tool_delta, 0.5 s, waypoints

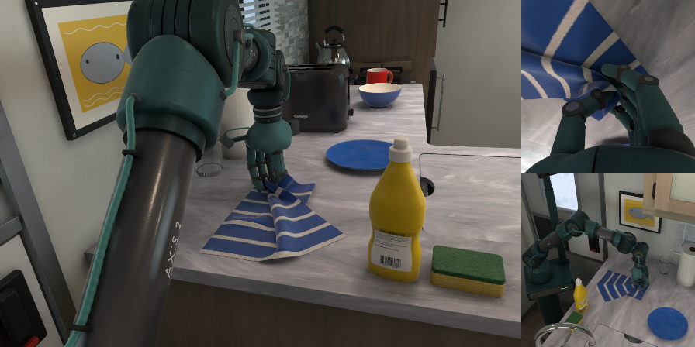R -4 389 804, 0 100 0, -41 0 91, 0, tips 0 0 140, 35 0 143, 12 11 148, -12 12 148, -35 0 144. Camera 1331, -3 41 91, 100 8 0

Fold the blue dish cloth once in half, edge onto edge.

R497509500500500500559t500459504i500537504m500526499r500526499l500537503
